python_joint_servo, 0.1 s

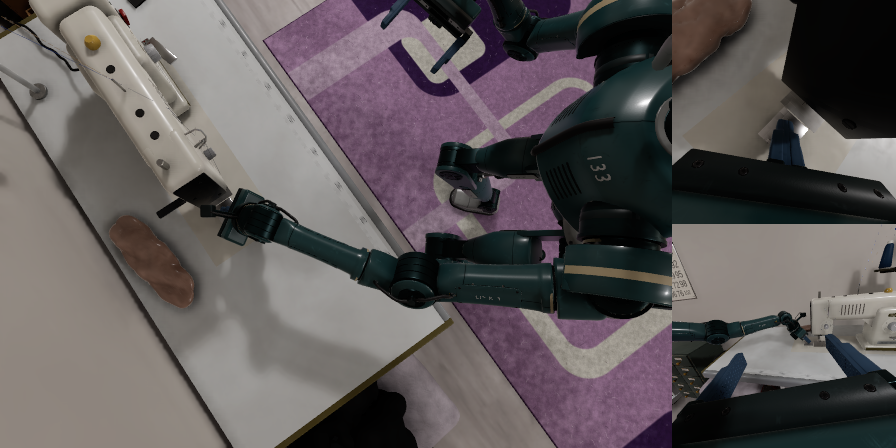R joints 12 22 13 133 -95 72 -32, 415 -147 261, 51 85 -7, 86 -51 10, 110. L joints 63 9 -37 36 -143 55 0, 750 185 17, 59 -13 -80, -22 -98 0, 0. Torso joints 297. Camera 483 291 960, 1 -13 -99, -98 -17 1
right.servo_j([0.206, 0.381, 0.222, 2.328, -1.660, 1.248, -0.558])
right.gripper.move(0.110)
left.servo_j([1.106, 0.161, -0.649, 0.628, -2.504, 0.958, 0.000])
left.gripper.move(0.000)
torso.move(0.297)

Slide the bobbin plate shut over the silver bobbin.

right.servo_j([0.208, 0.381, 0.222, 2.328, -1.660, 1.249, -0.558])
left.servo_j([1.110, 0.161, -0.650, 0.631, -2.502, 0.965, 0.002])
